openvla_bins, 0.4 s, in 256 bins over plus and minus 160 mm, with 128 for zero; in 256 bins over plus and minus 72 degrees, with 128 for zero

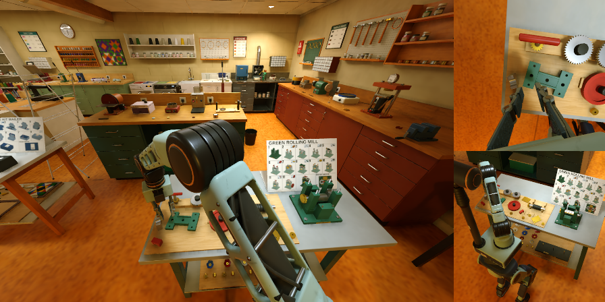R -259 268 651, 0 84 54, 90 -24 38, 32. Base. Camera 678, 0 -84 -54

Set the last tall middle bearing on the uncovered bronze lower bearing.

93 136 128 128 126 127 59 128 128 128
